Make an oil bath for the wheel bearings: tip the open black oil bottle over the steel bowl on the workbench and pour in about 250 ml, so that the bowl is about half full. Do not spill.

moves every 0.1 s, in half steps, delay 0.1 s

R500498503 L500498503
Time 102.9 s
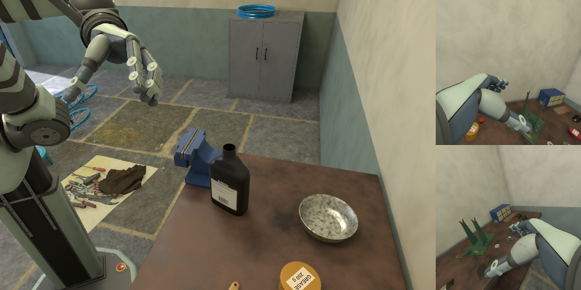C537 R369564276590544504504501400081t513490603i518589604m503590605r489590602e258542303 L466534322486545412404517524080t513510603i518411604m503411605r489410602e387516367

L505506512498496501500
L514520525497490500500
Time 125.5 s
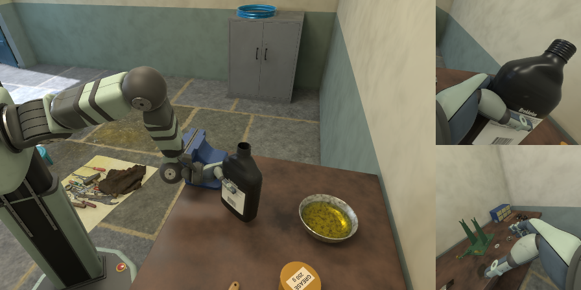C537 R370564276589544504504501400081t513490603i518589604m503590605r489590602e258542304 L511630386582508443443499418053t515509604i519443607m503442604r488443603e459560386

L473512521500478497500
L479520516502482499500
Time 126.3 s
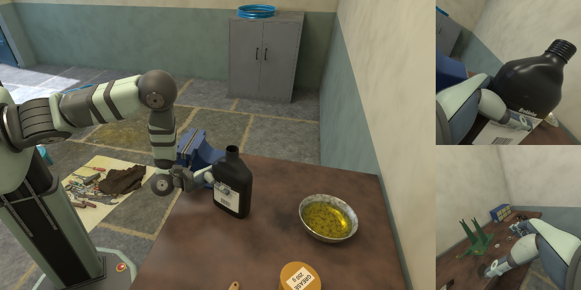C537 R370564276589544504504501400081t513490603i518589604m503590605r489590602e258542303 L507637391590507457457502410053t515509604i519443607m503442604r488443603e462567393

hold
hold
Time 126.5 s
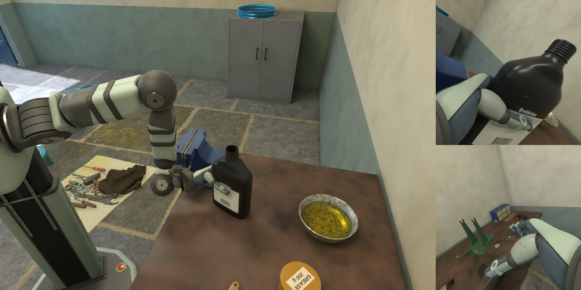C537 R370564276589544504504501400081t513490603i518589604m503590605r489590602e258542303 L507637391590507457457501410053t515509604i519443607m503442604r488443603e462567393

L497498500
L499500498
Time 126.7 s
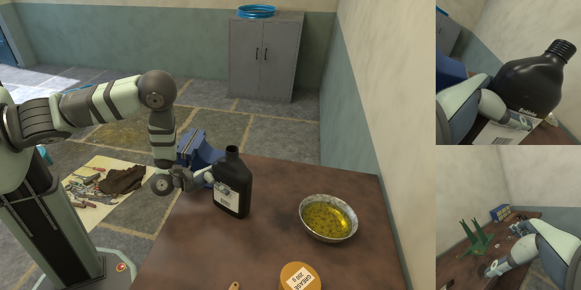C537 R370564276589544504504501400081t513490603i518589604m503590605r489590602e258542303 L507637391590507457457501410053t515509604i519443607m503442604r488443603e462567393

hold
hold
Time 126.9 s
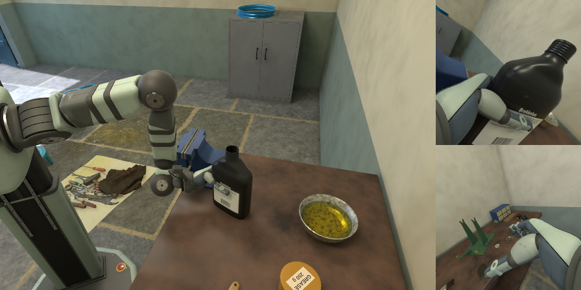C537 R370564276589544504504501400081t513490603i518589604m503590605r489590602e258542303 L507637391590507457457501410053t515509604i519443607m503442604r488443603e462567393

Lt497497501i499515495m501513494r502510497
Lt498498500i499507498m500507497r501506498
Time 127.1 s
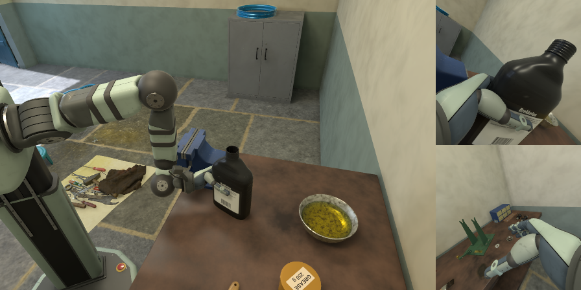C537 R370564276589544504504501400081t513490603i518589604m503590605r489590602e258542303 L507637391590507457457501410053t515509604i519443607m503443604r488443603e462567393

L496500501t500499500i500499500m500499500r499500500
Lr500499500
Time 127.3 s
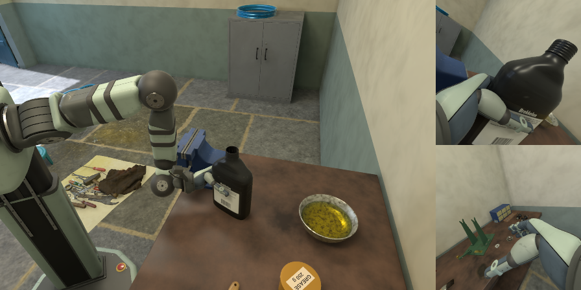C537 R370564276589544504504501400081t513490603i518589604m503590605r489590602e258542303 L507637391590507457457501410057t514512602i519443606m503443604r488443603e462567393

Lt500500501
L497500503t500501500i500500499m500500499r501500499
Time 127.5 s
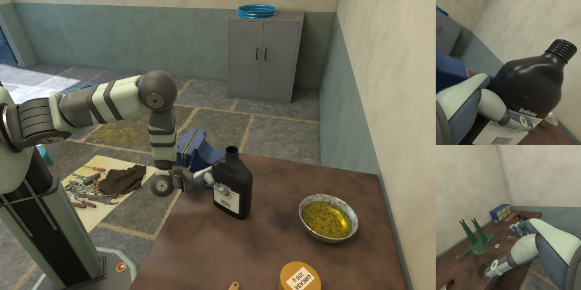C537 R370564276590544504504501400081t513490603i518589604m503590605r489590602e258542303 L507637390590507457457501410057t515509603i519440607m503440605r487440604e462567393

L495498504t499500500m500500499r500500499
L494498502t499501500i499497499m500496499r500497499
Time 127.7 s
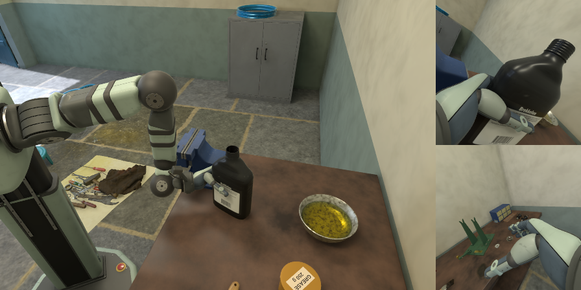C537 R370564276589544504504501400081t513490603i518589604m503590605r489590602e258542303 L506637390590507457457501410062t516513602i519438607m503438605r487439604e462567393

L491500502t497499500i499492498m501488499r501491498
L483498504t497498501i498485498m501481500r502488499
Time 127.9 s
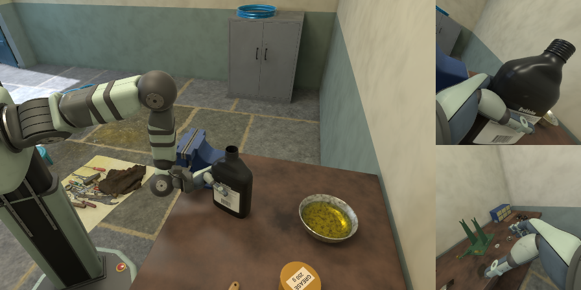C537 R370564276589544504504501400081t513490603i518589604m503590605r489590602e258542303 L506637391590507457457501410066t515514602i519436606m503435605r487436603e462567393

L474494510t497496501i498479498m501478500r502481498
L469480513500500500500i499482499m500484500r502483499
